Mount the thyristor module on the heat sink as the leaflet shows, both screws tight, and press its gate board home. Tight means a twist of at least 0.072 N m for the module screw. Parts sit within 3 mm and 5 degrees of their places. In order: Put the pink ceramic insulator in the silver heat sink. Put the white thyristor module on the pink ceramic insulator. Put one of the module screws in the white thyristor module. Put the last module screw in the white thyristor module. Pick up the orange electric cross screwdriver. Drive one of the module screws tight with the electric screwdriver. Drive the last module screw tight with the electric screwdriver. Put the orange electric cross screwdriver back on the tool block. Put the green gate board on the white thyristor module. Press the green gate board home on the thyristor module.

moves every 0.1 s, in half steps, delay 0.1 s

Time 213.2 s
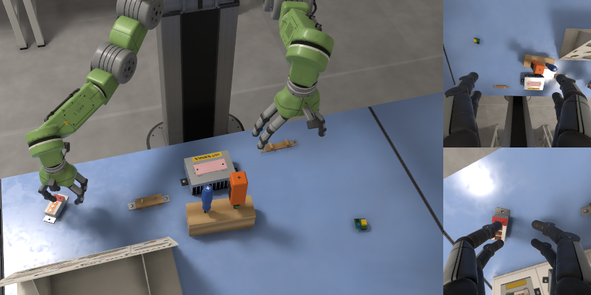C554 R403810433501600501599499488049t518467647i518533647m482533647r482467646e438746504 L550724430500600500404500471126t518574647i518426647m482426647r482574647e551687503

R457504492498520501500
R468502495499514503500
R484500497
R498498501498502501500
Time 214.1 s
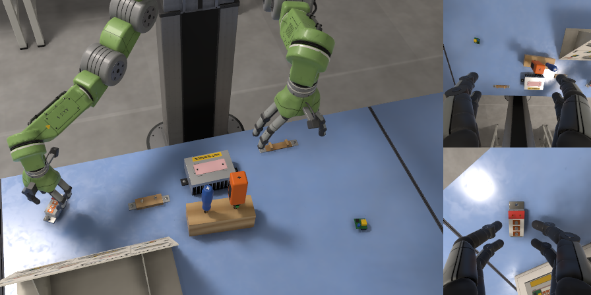C554 R394811431500600500597500474049t518467647i518533647m482533647r482467646e431743499 L550724430500600500404500471126t518574647i518426647m482426647r482574647e551687503

R503536509501504502500
R503540509
R502534506
R501528504
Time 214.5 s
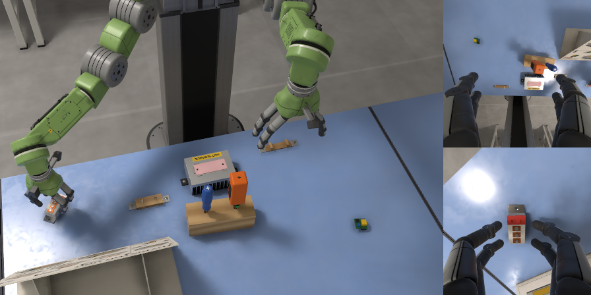C554 R394819432500600501596500473049t518467647i518533647m482533647r482467646e431745499 L550724430500600500404500471126t518574647i518426647m482426647r482574647e551687503

R501522502
R501510502
hold
R501498504
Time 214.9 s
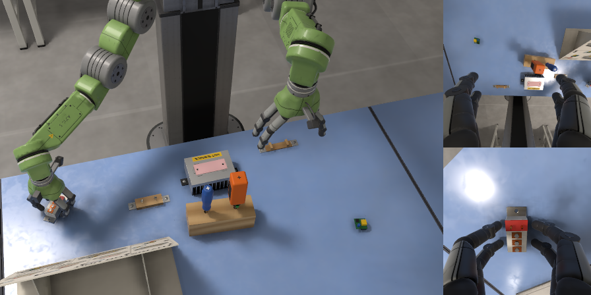C554 R394823432500600501596500473049t518467647i518533647m482533647r482467646e431745498 L550724430500600500404500471126t518574647i518426647m482426647r482574647e551687503

hold
Rt500504500i500497500m500497500r500502500
Rt500506500i500495500m500495500r500505500
Rt500506500i500495500m500495500
Rt500506500i500495500m500495500r500505500
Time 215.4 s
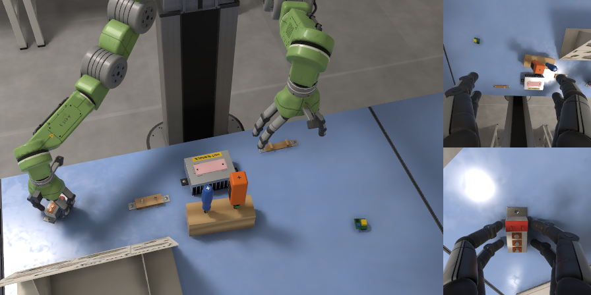C554 R394823432500600500596500473044t518471647i518531647m482531647r482469646e431746499 L550724430500600500404500471126t518574647i518426647m482426647r482574647e551687503

Rt500506500i500495500m500495500r500505500
Rt500506500i500495500m500495500r500505500
Rt500501499i500495500m500495500r500505500
Ri500499500m500495500r500505500
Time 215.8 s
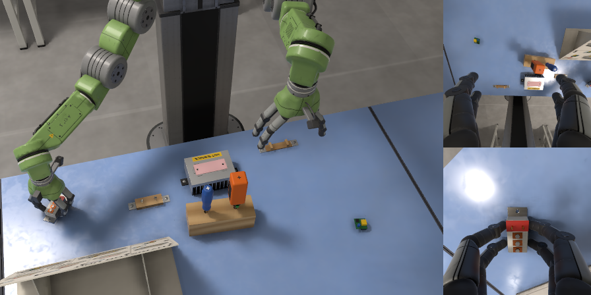C554 R394823432500600500596501473032t518477647i518525647m482525647r482475646e431746499 L550724430500600500404500471126t518574647i518426647m482426647r482574647e551687503

Rm500500499r500501500
Rt500508498i500492498m500493498r500507498
Rt500513497i500484495m500485495r500514495
Rt500516495i500478492m500479493r500520493
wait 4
R503494503
hold
hold
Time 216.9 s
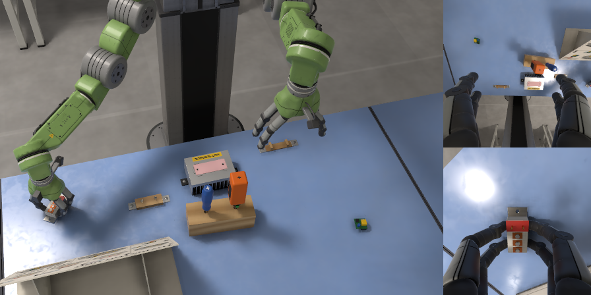C554 R394823432500600501596500473028t518479646i518523647m482523646r482478646e431746499 L550724430500600500404500471126t518574647i518426647m482426647r482574647e551687503

hold
R505468502
R514442503498498501500
R541440508500486500500
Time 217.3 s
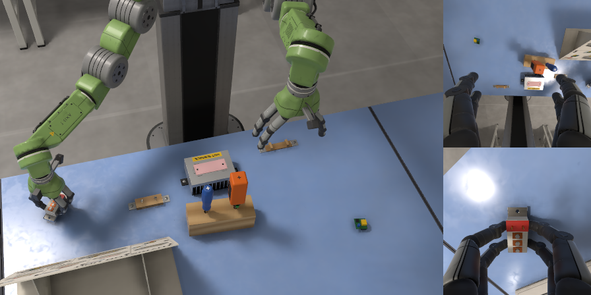C554 R395817432499600500596501473028t518479646i518523647m482523646r482478646e433746500 L550724429500600500404500471126t518574647i518426647m482426647r482574647e551687503

R572456516502470499500
R592466518500458500500
R603470520500452500500
R604472522502448499500
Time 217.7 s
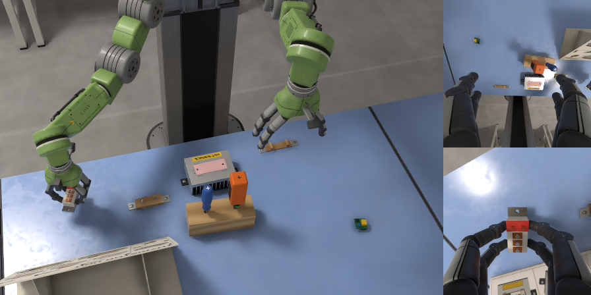C554 R410810435499600499600501496028t518479646i518523647m482523646r482478646e440748506 L550724430500600500404500471126t518574647i518426647m482426647r482574647e551687503

R603474524502446499500
R603472526502444499500
R604472528501442497500
R602472529501440497500
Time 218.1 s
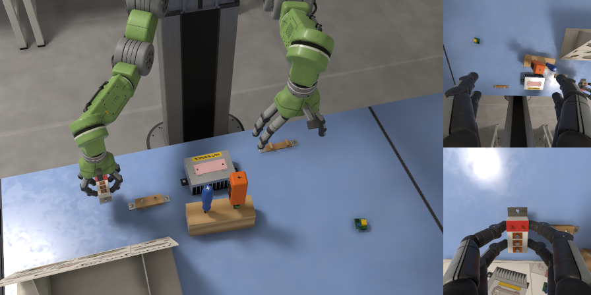C554 R433804440499600499593502536028t518479646i518523646m482523646r482478646e449750514 L550724430500600500404500471126t518574647i518426647m482426647r482574647e551687503

R603472530502440499500
R602472533502440499500
R600474534502440499500
R602474535501440497500
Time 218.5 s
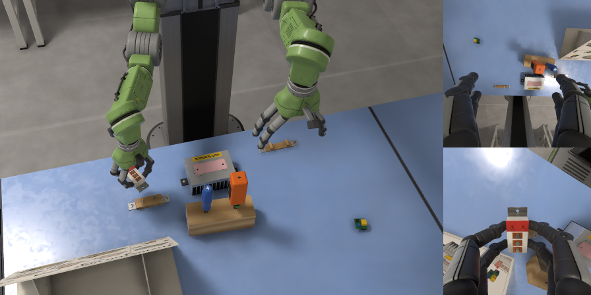C554 R454799446499600499568501573028t518479646i518523646m482523646r482478646e456749522 L550724430500600500404500471126t518574647i518426647m482426647r482574647e551687503

R601476537501440497500
R602480539499440498500
R600484540500442500500
R601492542502444499500
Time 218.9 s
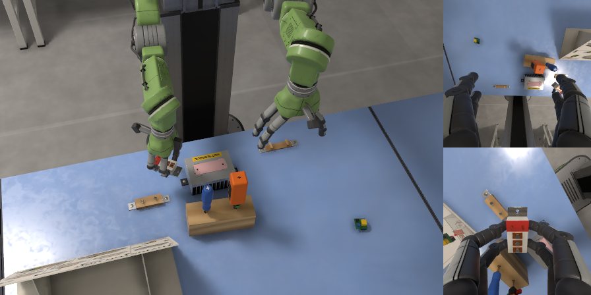C554 R479794455499600499525501597028t518479646i518523646m482523646r482478646e461747529 L550724430500600500404500471126t518574647i518426647m482426647r482574647e551687503

R600500540501446497500
R592510536501452497500
R580520532502458499500
R567528525499464498500
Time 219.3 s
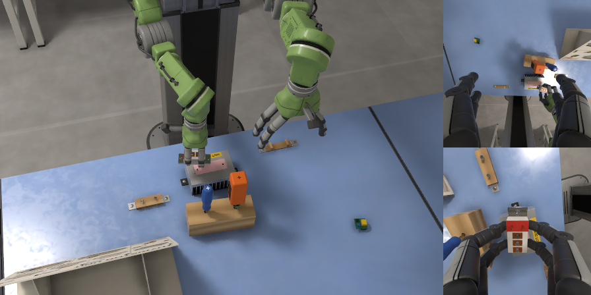C554 R498796462499600500489500599028t518479646i518523646m482523646r482478646e464747530 L550724430500600500404500471126t518574647i518426647m482426647r482574647e551687503

R550532516499470498500
R531532510499480498500
R515528505499486498500
R504522505
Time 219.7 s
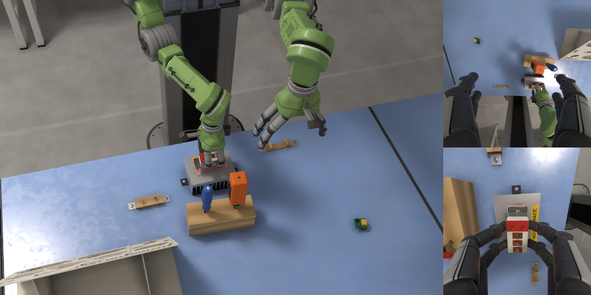C554 R506803464500600499472500596028t518479646i518523646m482523646r482478646e466750530 L550724430500600500404500471126t518574647i518426647m482426647r482574647e551687503

R501516502
hold
hold
hold
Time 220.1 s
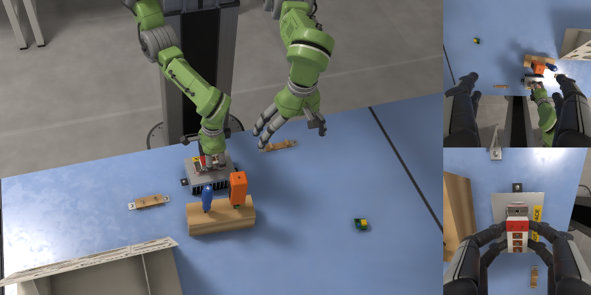C554 R506806464500600499471501596028t518479646i518523646m482523646r482478646e466751530 L550724430500600500404500471126t518574647i518426647m482426647r482574647e551687503

hold
hold
hold
hold
R499500503
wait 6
R499502503
R501506504500498500500
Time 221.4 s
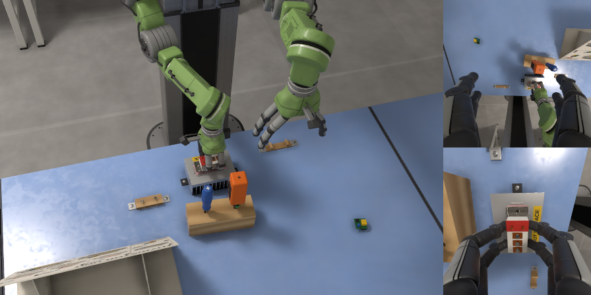C554 R506806464500600499471501596028t518479646i518523646m482523646r482478646e465751530 L550724430500600500404500471126t518574647i518426647m482426647r482574647e551687503

R501508504
R501506502
R501506502500498500500
R499506503
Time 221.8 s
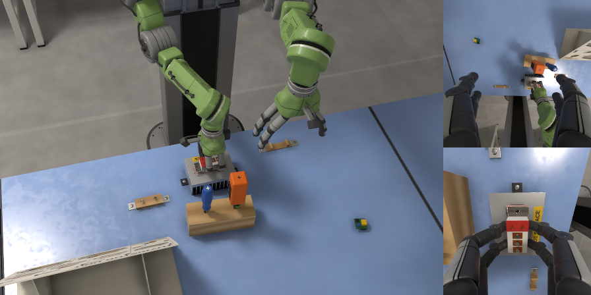C554 R506808464500600499470501596028t518479646i518523646m482523646r482478646e465751530 L550724430500600500404500471126t518574647i518426647m482426647r482574647e551687503

R499504503
hold
hold
hold
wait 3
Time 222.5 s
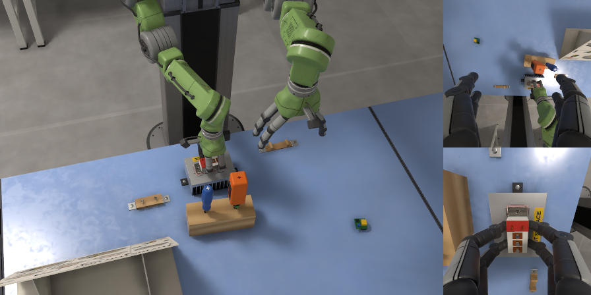C554 R506809464500600499470501595028t518479646i518523646m482523646r482478646e465752530 L550724430500600500404500471126t518574647i518426647m482426647r482574647e551687503

Rt500510497i500482494m500483494r500516495
Rt500495503i500498502m500499502r500500502
Rt500472506i500521505m500522505r500475506
Rt500455502i500541503m500541503r500457503
R501502502t500460497i500546497m500547497r500458498
Rt500476495i500532495r500471495
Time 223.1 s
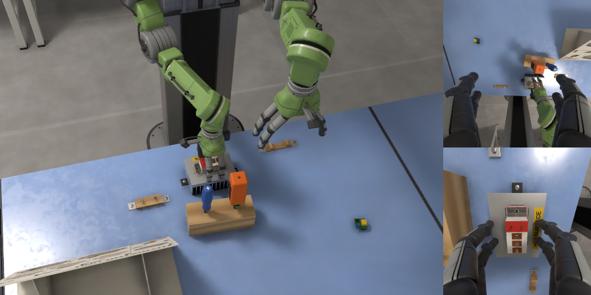C554 R506809465500600500470500595092t518443651i518551652m482551652r482447652e465752530 L550724430500600500404500471126t518574647i518426647m482426647r482574647e551687503

Rt500489497m500515496r500485496
hold
Rt500497499
Rt500498499
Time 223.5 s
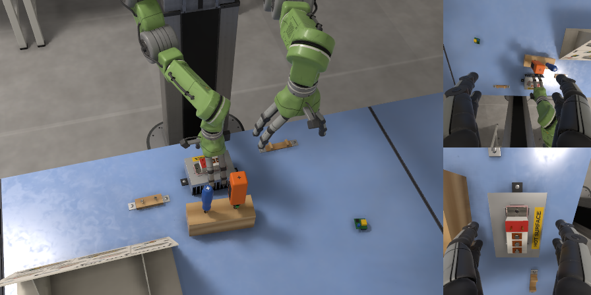C554 R506809465500600500470500595126t518426647i518574647m482574647r482427647e465752531 L550724430500600500404500471126t518574647i518426647m482426647r482574647e551687503

R498484501t500510500i500494500m500494500r500505500
R496458499t500513500i500489500m500489500r500511500
R478452487t500511499i500490499m500489499r500510499
R448466468t500507499i500490499m500489499r500510499
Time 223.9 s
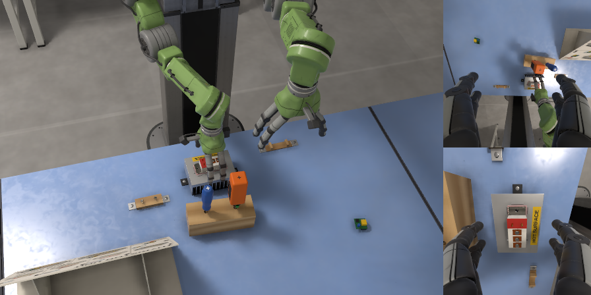C554 R505804464500600499470501595112t518437647i518565647m482565647r482435648e465751530 L550724430500600500404500471126t518574647i518426647m482426647r482574647e551687503

R424484455t500506500i500490500m500489500r500510500
R413494453t500505500i500489500m500488500r500511500
R408500459t500505500i500488500m500487500r500512500
R405502467501502502500t500506500i500489499m500488496r500511499
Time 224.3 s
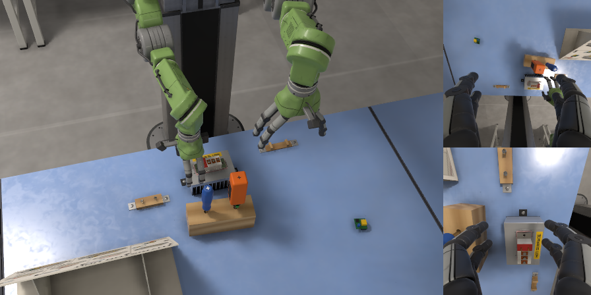C554 R488801454501600500470500595092t518444647i518553647m482551647r482447647e463748527 L550724430500600500404500471126t518574647i518426647m482426647r482574647e551687503

R408508476t500507500i500488494m500488491r500511494
R418520485t500508500i500488488m500487485r500512488
R444532482t500509497i500488485m500489488r500513485
R481538471t500509494i500490490m500490493r500511490
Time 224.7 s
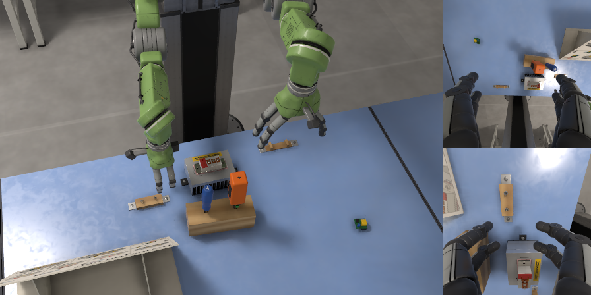C554 R469805448501600501471499596063t518455646i518534635m482532633r482466636e459749524 L550724430500600500404500471126t518574647i518426647m482426647r482574647e551687503

R505538468t500509490i500490495m500490498r500510495
R510538479t500511487i500490499m500489500r500510499
R507532491t500511491i500488500m500489500r500512500
R504522501t500509495i500495500m500495500r500505500
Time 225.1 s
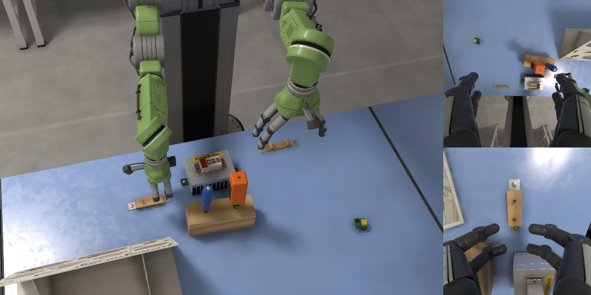C554 R469813443500600501471499596040t518467634i518524631m482521631r482477631e460750520 L550724429500600500404500471126t518574647i518426647m482426647r482574647e551687503

R503512503t500506499i500495500m500496500r500505500
R501504504t500505500i500497500r500503500
Rt500505500
Rt500507500
